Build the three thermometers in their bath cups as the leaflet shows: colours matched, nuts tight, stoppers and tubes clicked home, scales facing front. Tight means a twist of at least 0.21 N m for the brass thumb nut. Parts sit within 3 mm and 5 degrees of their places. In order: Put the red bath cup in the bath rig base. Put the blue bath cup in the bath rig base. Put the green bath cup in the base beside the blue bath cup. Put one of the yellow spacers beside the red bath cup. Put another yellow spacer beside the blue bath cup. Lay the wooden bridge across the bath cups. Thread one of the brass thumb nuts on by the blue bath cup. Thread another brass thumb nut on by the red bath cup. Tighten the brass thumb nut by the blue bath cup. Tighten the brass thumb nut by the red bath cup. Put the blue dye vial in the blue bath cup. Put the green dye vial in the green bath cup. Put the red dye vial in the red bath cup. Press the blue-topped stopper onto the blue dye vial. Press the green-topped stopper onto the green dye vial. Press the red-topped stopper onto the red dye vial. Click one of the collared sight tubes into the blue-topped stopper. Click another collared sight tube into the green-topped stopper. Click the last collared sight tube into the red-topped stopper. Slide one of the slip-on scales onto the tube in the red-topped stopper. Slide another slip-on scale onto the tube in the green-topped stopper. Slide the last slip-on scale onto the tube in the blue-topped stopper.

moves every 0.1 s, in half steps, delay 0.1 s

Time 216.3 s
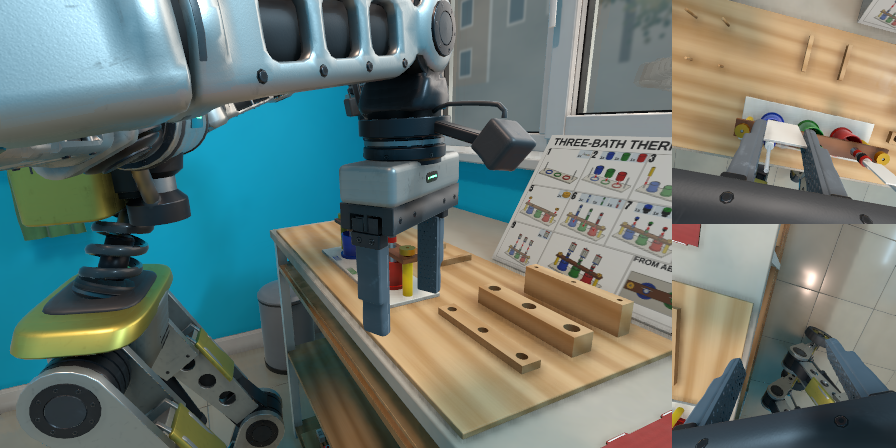C515 R514542327500600500437500423080e464495275 L521519462517598507536500407035e463477514

L480464408
L482478424
L489494447
L494506471
L497506486
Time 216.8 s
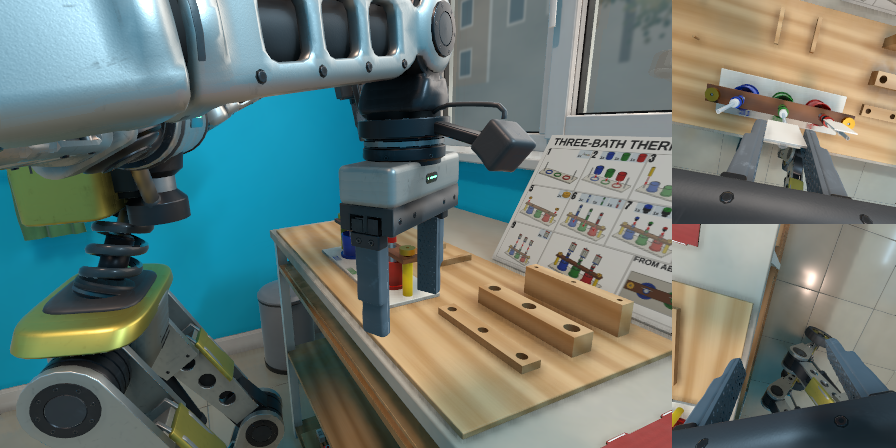C515 R514542327500600500437500423080e464495275 L517512442517598506536500407035e473469501

L499502496500500500500
hold
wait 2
L500506500
L500514500
L500526500
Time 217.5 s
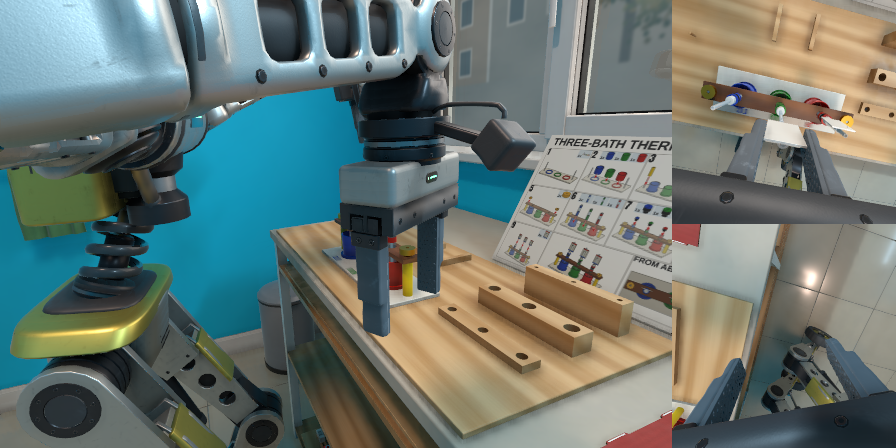C515 R514542327500600500437500423080e464495275 L516513441516598506536500407035e474469501

L500534500
L500528500e501508504
L500516500e498500502
L500506500
hold
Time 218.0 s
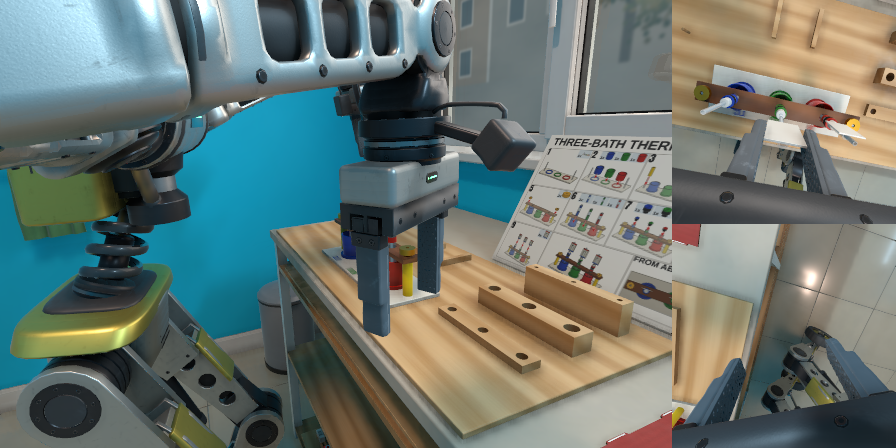C515 R514542327500600500437500423080e464495275 L516520441516598506536500407035e474471501

hold
L500512500
L500526500
L500544500
L500554500
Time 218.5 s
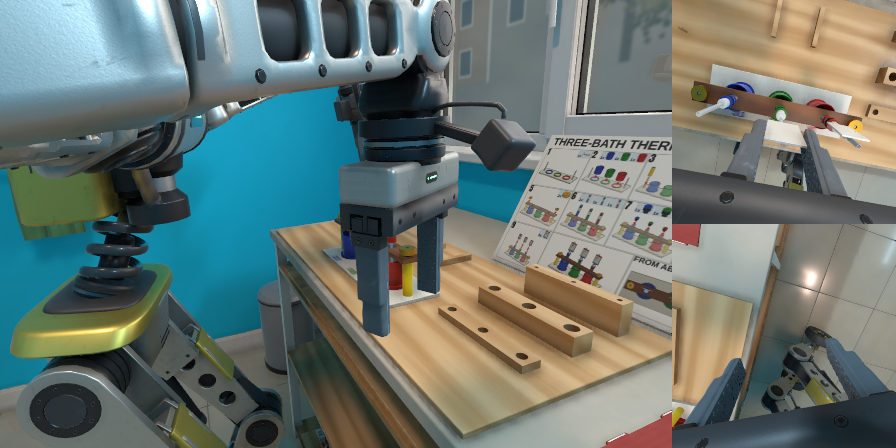C515 R514542327500600500437500423080e464495275 L516523441516598506536500407035e475473502

L500554500
L500546500
L500532500
L500518500
hold
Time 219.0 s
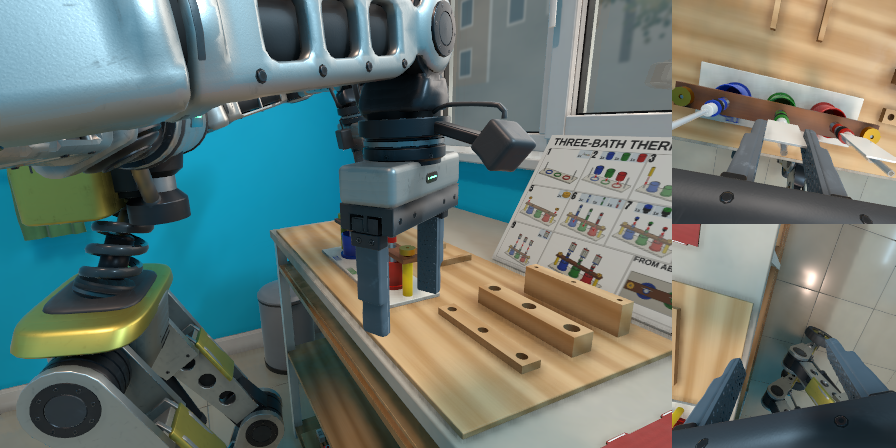C515 R514542327500600500437500423080e464495275 L517536441516598506536500407035e476479502

hold
L500500500
hold
L500500500500500500513
hold
hold
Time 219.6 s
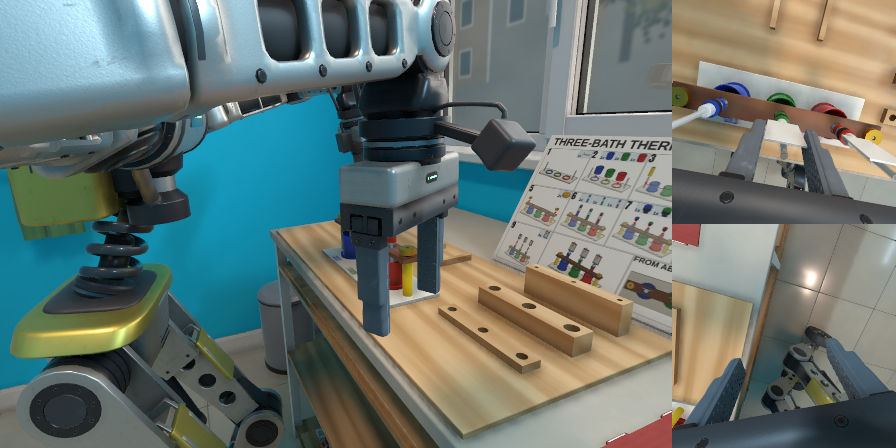C515 R514542327500600500437500423080e464495275 L516537441516598506536500407048e476479502

hold
L500498500
L500488500
L500474500
L500456500
L501442506
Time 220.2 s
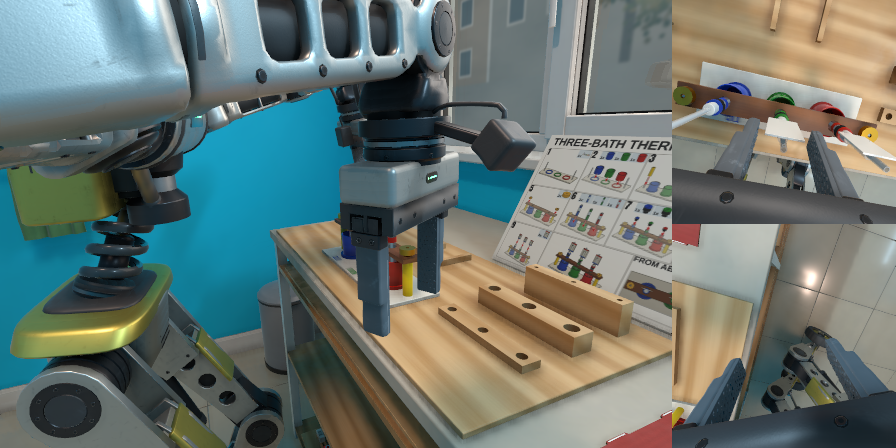C515 R514542327500600500437500423080e464495275 L516533441516598506536500407048e476478502

L504436528
L508440558502500498504e462478531
L511472590501500496500e447498550
L514508612501500496500e440522562
L515534619503500495500
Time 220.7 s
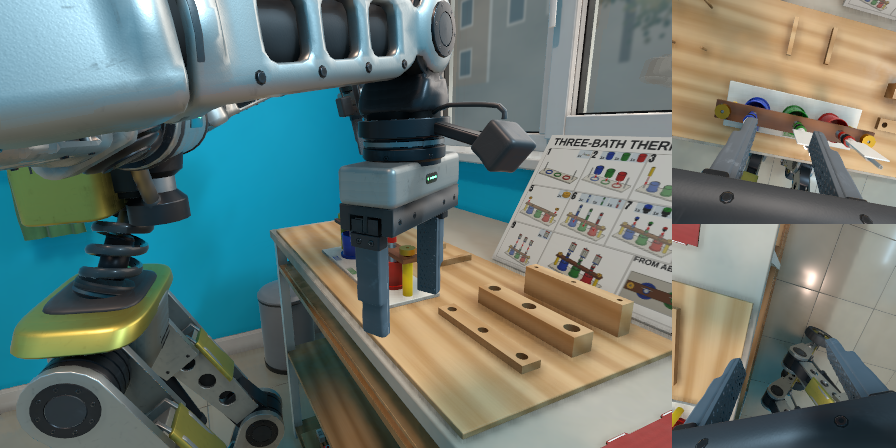C515 R514542327500600500437500423080e464495275 L518520456519598507536500407052e468474509

L517546617503500495500
L516550613503500495500
L514550614503500493500
L515548616503500493500
L515548616503500495500
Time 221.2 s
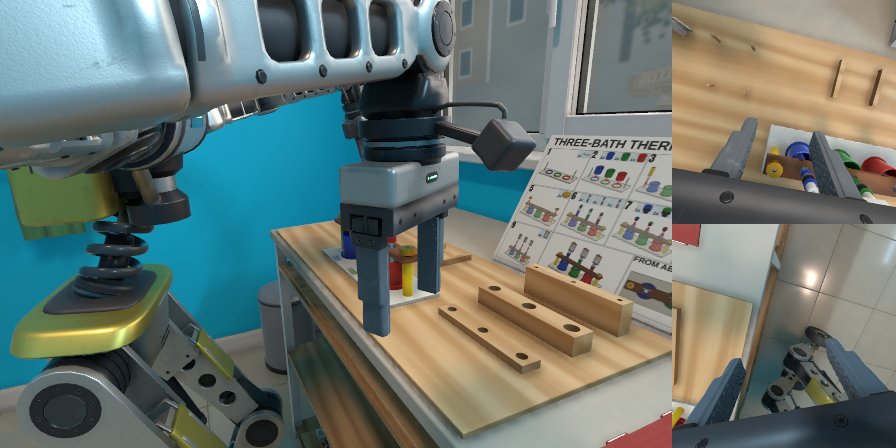C515 R514542327500600500437500423080e464495275 L522533488524597508536499407052e451485523

L516548613503500495500e461520517
L516548613503500493500
L516546613503500493500
L514550614503500493500
L516552613503500493500
